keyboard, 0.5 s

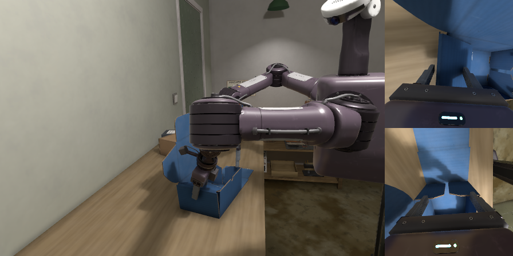R 118 406 1023, -5 99 -10, 88 0 -48, 104. L 5 426 831, -19 91 37, 48 -24 84, 71. Base. Camera 519, -1 23 97, 100 5 0

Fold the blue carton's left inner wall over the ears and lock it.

R> d1 w2 L> a5 f14 s3 k12 e1 j4 x35
